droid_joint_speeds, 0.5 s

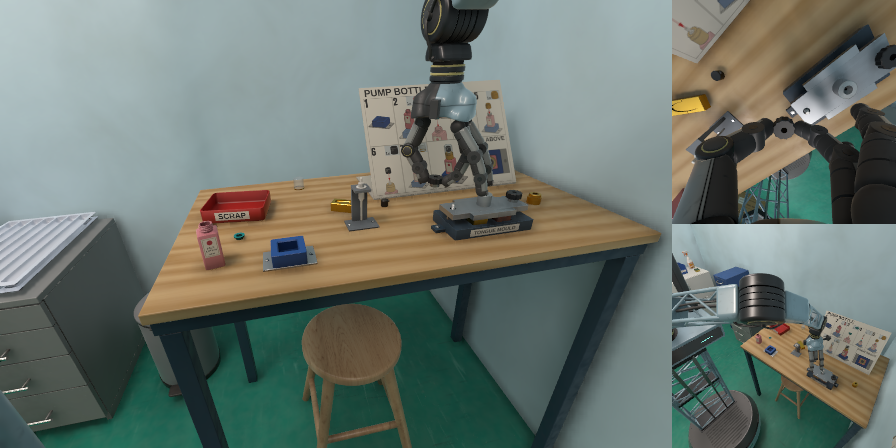R joints -26 74 47 90 112 -49 -42, 455 602 117, -1 0 -100, 79 -61 0, 25, tips 0 -25 176, 30 95 176, 0 23 178, -30 94 176. Torso joints 770. Base. Camera 183 -10 338, 9 89 -45, 99 -12 -4

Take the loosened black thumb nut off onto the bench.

[-0.29, -0.12, -0.31, -0.02, 0.32, 0.22, 1.46, 0.94, 0.000, 0.000, 0.000, 0.000, 0.000, 0.000, 0.000, 0.000, 0.000, 0.000, 0.000, 0.000, 0.000, 0.000, 0.000, 0.000]
